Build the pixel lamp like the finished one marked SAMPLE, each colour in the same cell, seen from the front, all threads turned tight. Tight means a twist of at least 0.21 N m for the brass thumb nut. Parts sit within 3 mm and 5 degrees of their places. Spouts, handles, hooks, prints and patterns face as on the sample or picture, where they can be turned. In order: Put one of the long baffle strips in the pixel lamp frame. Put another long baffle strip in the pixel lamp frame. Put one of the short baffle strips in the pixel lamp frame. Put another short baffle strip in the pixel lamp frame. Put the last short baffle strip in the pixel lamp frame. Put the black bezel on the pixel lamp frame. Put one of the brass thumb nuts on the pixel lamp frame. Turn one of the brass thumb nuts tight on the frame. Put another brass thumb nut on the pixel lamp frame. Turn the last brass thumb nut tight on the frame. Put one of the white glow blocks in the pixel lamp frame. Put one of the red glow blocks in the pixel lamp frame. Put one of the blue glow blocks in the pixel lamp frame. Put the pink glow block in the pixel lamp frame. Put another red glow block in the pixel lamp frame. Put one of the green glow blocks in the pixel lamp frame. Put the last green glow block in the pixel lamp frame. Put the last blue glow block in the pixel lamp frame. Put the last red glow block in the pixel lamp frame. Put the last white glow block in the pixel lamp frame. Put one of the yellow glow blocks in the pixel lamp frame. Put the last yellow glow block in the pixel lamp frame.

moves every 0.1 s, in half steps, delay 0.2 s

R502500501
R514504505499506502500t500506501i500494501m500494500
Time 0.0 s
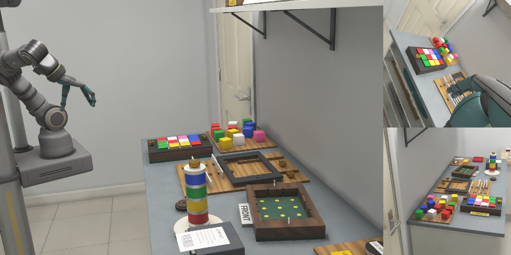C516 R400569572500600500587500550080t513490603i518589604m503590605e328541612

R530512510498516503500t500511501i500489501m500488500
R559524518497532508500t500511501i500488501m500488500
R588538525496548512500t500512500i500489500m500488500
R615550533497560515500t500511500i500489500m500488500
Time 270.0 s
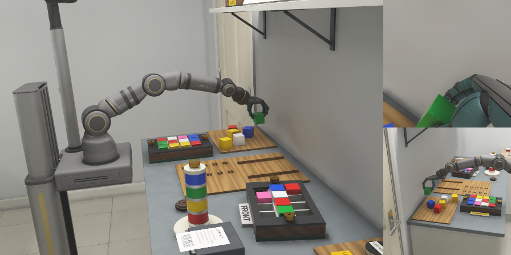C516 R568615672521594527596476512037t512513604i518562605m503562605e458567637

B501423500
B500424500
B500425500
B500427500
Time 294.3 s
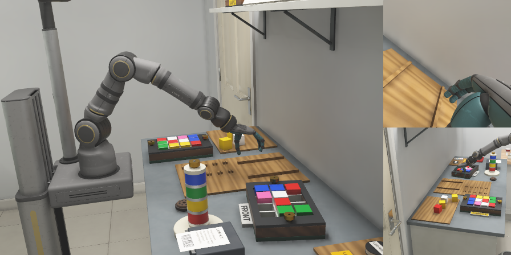C516 R543620584517598508599483497062t513501605i518576605m504577605e442540581

R494500652505500496500
R494500652505498496500
R496498654505498496500
R494498652505498496500
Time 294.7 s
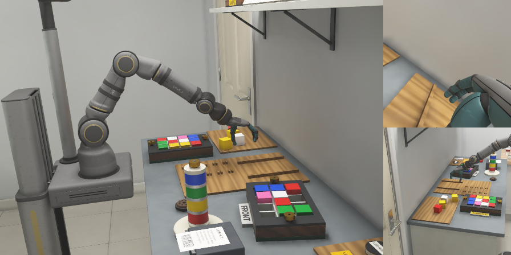C516 R542620610518598512598482496062t513501605i518576605m504577605e441540597

R494498652505498496500
R494498652506498495500
R494498652506498495500
R493500651506500495500
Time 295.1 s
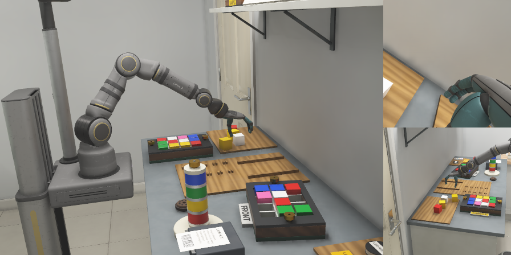C516 R542620637520597515598480497062t513501605i518576605m504577605e438545616

R493500651507500498500e477580588
R494500650507498498500e484588575
R495500648507498498500e496592562
R495508638506498495500
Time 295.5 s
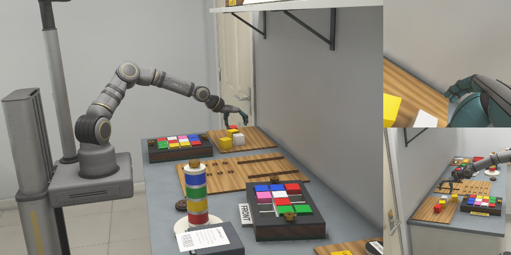C516 R541620665522596519597478496062t513501605i518576605m504577605e433556633

R495518621
R497534582
R498540543
R501530513503500500500
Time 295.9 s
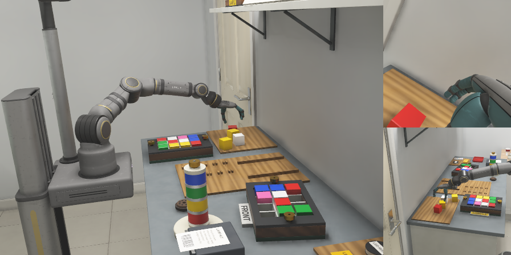C516 R540621690524595522597476496062t513501605i518576605m504577605e434573642

hold
hold
hold
hold
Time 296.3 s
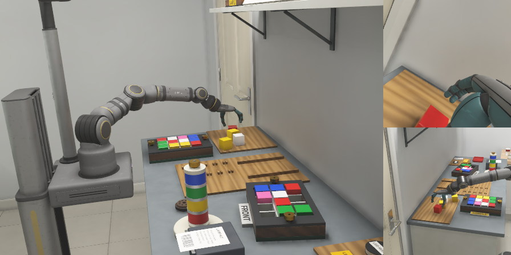C516 R539627696524594523597476496062t513501605i518576605m504577605e436579643

hold
hold
R501498496
R502498494
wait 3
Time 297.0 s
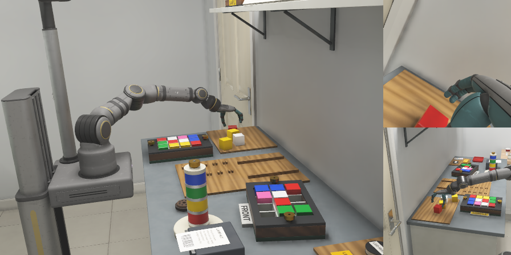C516 R539627696524594523597476496062t513501605i518576605m504577605e436579643

R500514500t500503500i500498500m500497500
R500528500t500505500i500496500m500495500
R498538499i500496500m500495500
R500534497t500505500i500496500m500495500
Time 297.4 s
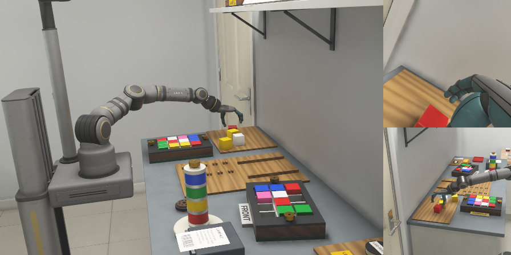C516 R539628696524594523597476496060t513503605i518575605m504575605e436579643

R500522497t500504500i500496500m500495500
Rt500504500i500495500m500495500
Rt500504500i500495500m500495500
Rt500504500i500495500m500495500
